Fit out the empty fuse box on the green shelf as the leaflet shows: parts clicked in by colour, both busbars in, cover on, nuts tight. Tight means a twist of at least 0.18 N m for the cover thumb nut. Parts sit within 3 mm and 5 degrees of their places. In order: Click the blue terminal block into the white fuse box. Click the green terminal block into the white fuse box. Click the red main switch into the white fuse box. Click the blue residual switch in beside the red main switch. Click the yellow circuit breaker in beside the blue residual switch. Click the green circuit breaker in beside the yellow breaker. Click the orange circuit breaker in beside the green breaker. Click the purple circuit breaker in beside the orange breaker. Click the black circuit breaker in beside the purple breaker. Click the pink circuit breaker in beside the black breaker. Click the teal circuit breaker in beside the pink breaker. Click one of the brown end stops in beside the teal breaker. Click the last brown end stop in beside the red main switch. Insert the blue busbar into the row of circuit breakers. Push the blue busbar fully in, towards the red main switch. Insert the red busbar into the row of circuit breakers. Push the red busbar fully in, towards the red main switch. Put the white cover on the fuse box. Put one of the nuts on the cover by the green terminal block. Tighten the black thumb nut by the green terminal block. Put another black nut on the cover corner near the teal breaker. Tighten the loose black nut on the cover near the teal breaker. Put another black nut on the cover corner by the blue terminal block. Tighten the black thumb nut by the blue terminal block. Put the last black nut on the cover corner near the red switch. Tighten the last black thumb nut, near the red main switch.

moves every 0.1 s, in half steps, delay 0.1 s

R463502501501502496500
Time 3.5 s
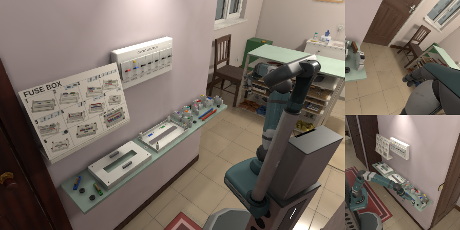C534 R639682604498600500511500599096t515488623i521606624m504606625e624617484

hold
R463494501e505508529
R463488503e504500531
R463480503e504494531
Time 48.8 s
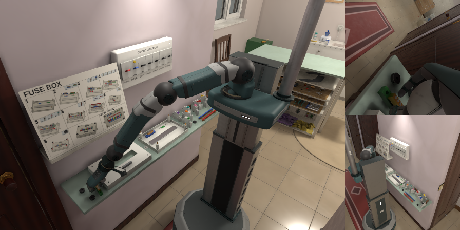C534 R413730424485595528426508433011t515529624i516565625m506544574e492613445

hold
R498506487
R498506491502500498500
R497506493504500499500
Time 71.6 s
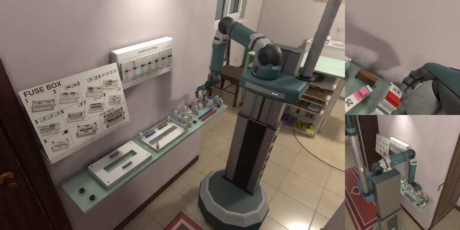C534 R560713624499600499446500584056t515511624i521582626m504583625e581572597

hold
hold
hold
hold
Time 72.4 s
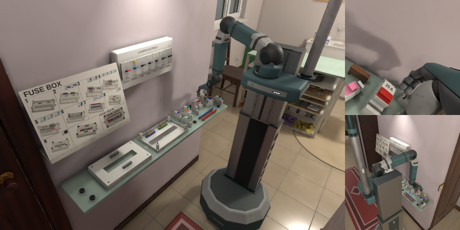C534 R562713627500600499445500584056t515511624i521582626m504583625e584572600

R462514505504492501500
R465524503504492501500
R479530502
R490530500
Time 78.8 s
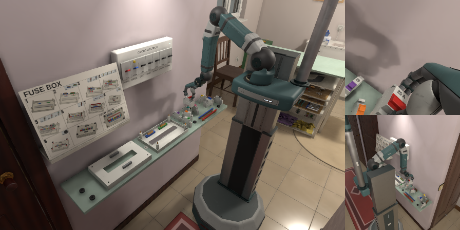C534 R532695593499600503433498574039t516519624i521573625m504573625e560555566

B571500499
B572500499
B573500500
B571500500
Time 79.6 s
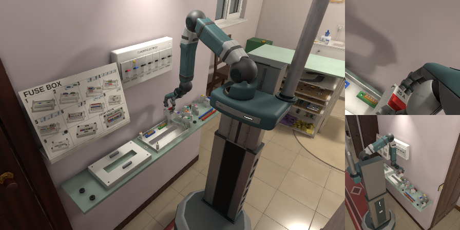C534 R497695553499600502433498574039t516519624i521573625m504573625e522556523

B545500500
B536500500
B527500499
B519500499
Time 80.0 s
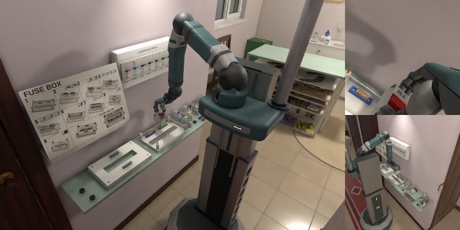C534 R483695538499600502433498574039t516519624i521573625m504573625e508556508

B510500500
hold
hold
hold
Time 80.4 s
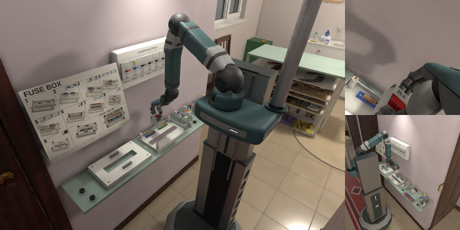C534 R480695534499600502433498574039t516519624i521573625m504573625e505556504

hold
hold
hold
R478506477
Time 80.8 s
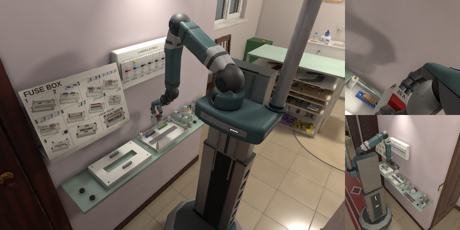C534 R480695534499600502433498574039t516519624i521573625m504573625e505556504

R475528463502498498500
R472554446503492496500
R473568438503490496500
R473568438503490496500
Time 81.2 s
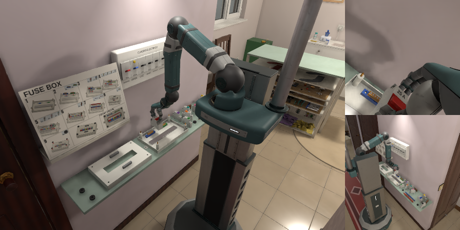C534 R479700530499600502431498572039t516519624i521573625m504573625e502561505

R474558444503492496500
R477544451503494496500t501527493m501490497
R477524463
R477508471
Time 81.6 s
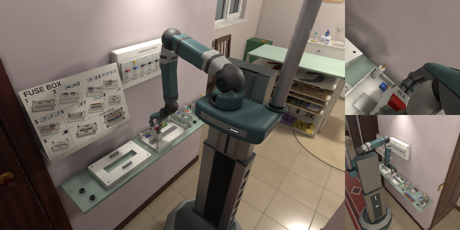C534 R479713523501600503426498567039t516519624i521573625m504573625e496573505

hold
hold
R476508475500504500500
R475516473
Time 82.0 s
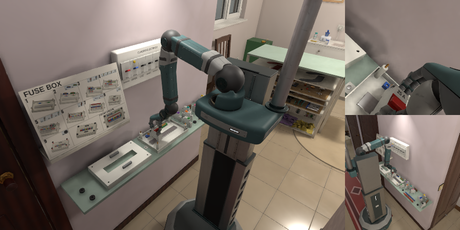C534 R479714523500600503426498567039t515519624i521573625m505573625e496574505

R475518473500504500500
R477514473500502500500
R477512473
R478512475
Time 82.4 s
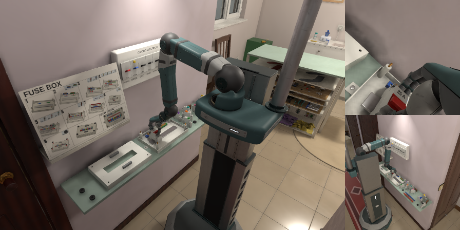C534 R478717521499600502426498568039t515519624i521573625m505573625e495577505

R478514477
R480514478
R480516478
R480516478
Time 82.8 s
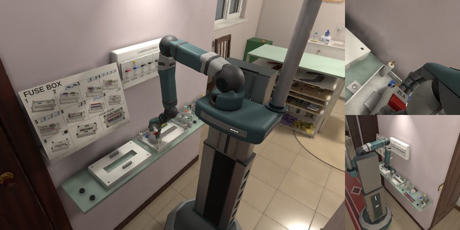C534 R478720521499600502426498568039t515519624i521573625m505573625e494580505

R480518478
R480520478
R480520476
hold
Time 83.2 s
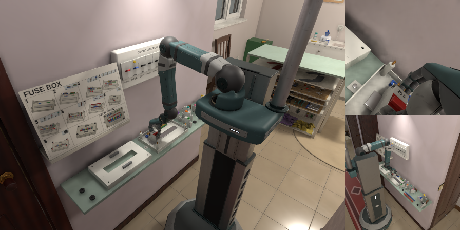C534 R477721521499600502426498568039t515518624i521572625m505573625e494582505

hold
R482512476500502498500
R482508476
R480504476
R480502476
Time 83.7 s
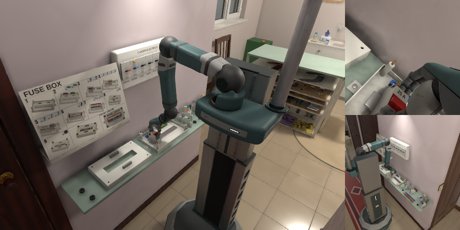C534 R477720521499600502427498568039t515518624i521572625m505573625e494581505

R480500476
R480498476
R480496476
hold
R480494478
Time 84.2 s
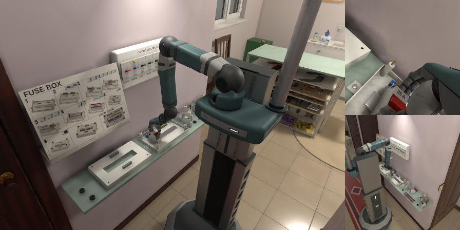C534 R477720521499600501427498568039t515519624i521572625m505573625e494581505

hold
R480494478
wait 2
R480498476t501514498i499491499m500495499
R480500476t500501500i500500501m500499500
Rt500498500i500502500m500502500
R480498476t500496500i500504500m500504500
R472484464503496496500t500491499i500509499m500509499
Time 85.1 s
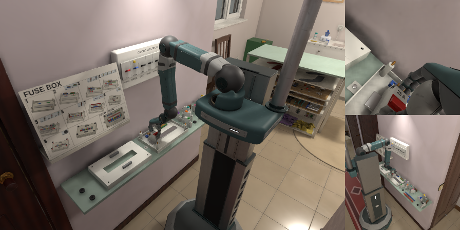C534 R477720521499600502427498568043t515517625i521574626m505575626e494581505

R459468447505488497500t500493500i500509500
R441470423507476495500t500496500i500505500
R427480402507468493500t501500500m499501500
R422488389507462493500t500501500
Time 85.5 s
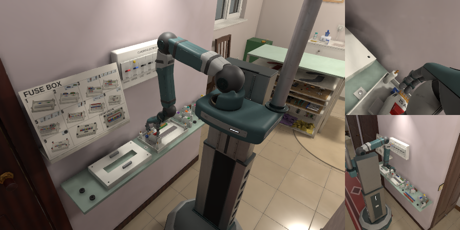C534 R473714515500600504420498560059t515509624i521583626m505583625e491575500

R420490385509462496500t500501500
R423494383509462496500
R423494383509462496500
R425494384509462498500
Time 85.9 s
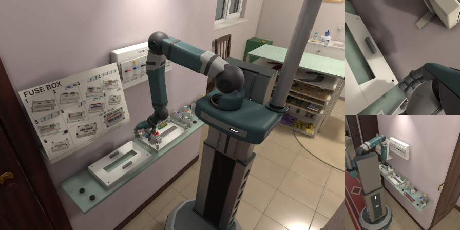C534 R460712498501600509406498535058t515510624i521583626m504583625e482573485

R427494384511464498500
R429494384510464500500
R431496383509466498500
R431496385509466498500
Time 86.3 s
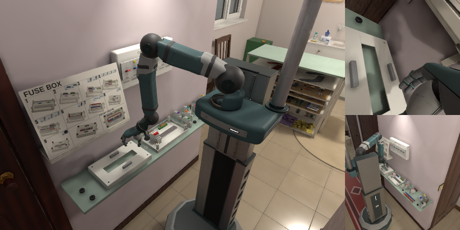C534 R447710481499599516400498507058t515510624i521583626m504583625e476571470

R433496385510468500500
R435496385510468500500
R437498386510468500500
R438498388510470500500
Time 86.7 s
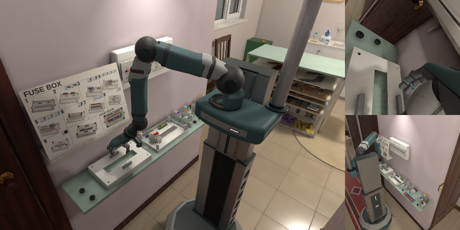C534 R433709463496598521402499482058t515510624i521583626m504583625e473571456

R438496388510472502500
R438496390510472502500
R440496391510472502500
R440498391510474502500
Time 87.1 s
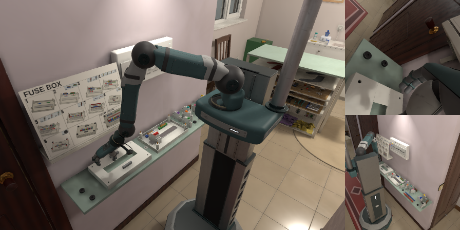C534 R420707445490596526408501460058t515510624i521583626m504583625e472573443

R441498393510476502500
R442496397510476502500
R449498405507480503500
R468500433506488503500
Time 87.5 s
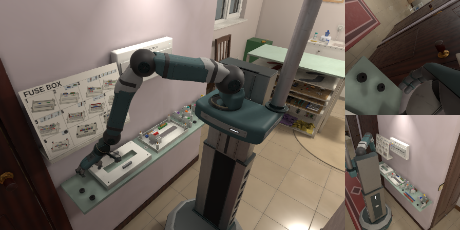C534 R407706428483594530418503443058t515510624i521583626m504583625e472577434

R489502463
hold
R501504482
hold
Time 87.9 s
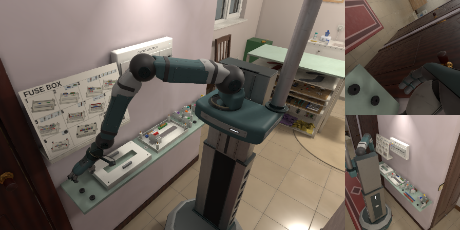C534 R403705421481593530421504439058t515510624i521583626m504583625e472579430

B498500500
B494500500
B490500500
B486500500
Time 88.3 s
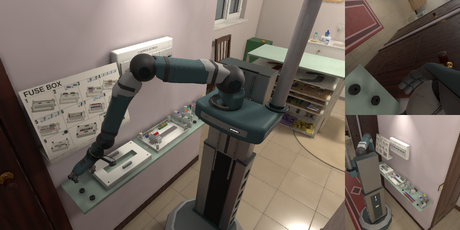C534 R403705422481593530421504439058t515510624i521583626m504583625e473579431

B481500500
B477500500
B473500501
B469500501
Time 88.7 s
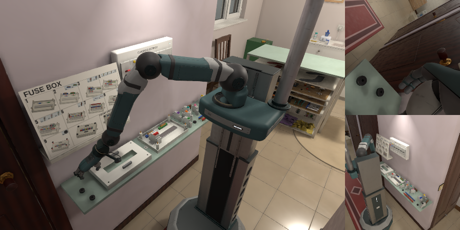C534 R408705428481593530421503439058t515510624i521583626m504583625e478579437

B465500501
B461500500
B458500500
B454500500
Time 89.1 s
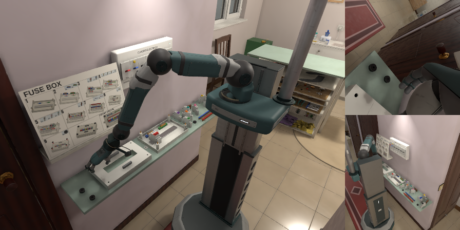C534 R418705438480593530421503438058t515510624i521583626m504583625e487579447

B451500501
B448500501
B445500500
B442500500
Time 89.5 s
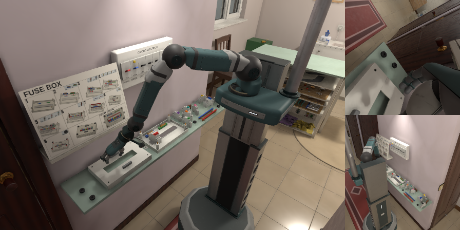C534 R432705453480593530421503438058t515510624i521583626m504583625e501579463

B438500501
B435500501
B433500501
B431500501
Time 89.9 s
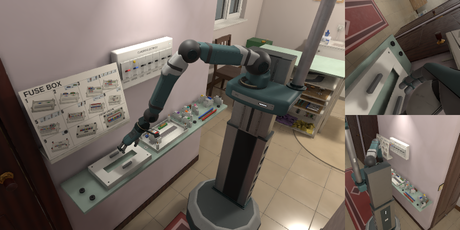C534 R449705473480593530421503438058t515510624i521583626m504583625e518579482

B429500501
B429500501
B426500501
B424500501
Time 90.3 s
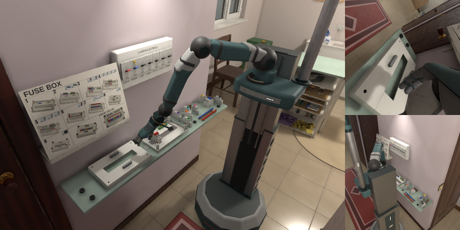C534 R467707491481593531421505438058t515510624i521583626m504583625e539576504

B423500500
B424500501
B423500501
B422500501
